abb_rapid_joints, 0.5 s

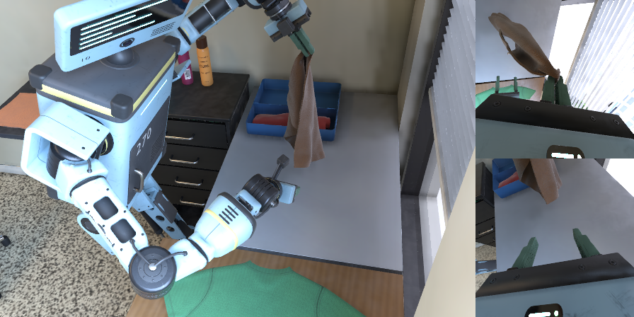R joints 76 35 -71 102 86 -48 -27, 484 -4 156, 11 76 -63, 99 -15 0, 70. L joints 138 42 -85 105 87 -93 156, 515 192 482, 57 0 -82, 82 4 57, 4. Torso joints 473. Base. Camera 670 -860 1038, -26 71 -66, 96 27 -8
T_ROB_R: MoveAbsJ [76.5,35.1,-70.6,102.2,86.1,-48.4,-26.7], vmax, fine, tool0;
T_ROB_R: g_MoveTo 69.5;
T_ROB_L: MoveAbsJ [137.9,42.1,-85.3,105.5,87.4,-92.6,155.6], vmax, fine, tool0;
T_ROB_L: g_MoveTo 4.3;
Set_torso [472.7];
Set_base [0.0,0.0,0.0];

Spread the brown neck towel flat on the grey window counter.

T_ROB_R: MoveAbsJ [75.3,28.7,-74.4,109.8,52.3,-50.7,14.8], vmax, fine, tool0;
T_ROB_L: MoveAbsJ [137.9,42.1,-85.3,105.5,87.3,-92.6,155.7], vmax, fine, tool0;
T_ROB_L: g_MoveTo 2.2;
Set_base [-0.1,0.0,0.0];
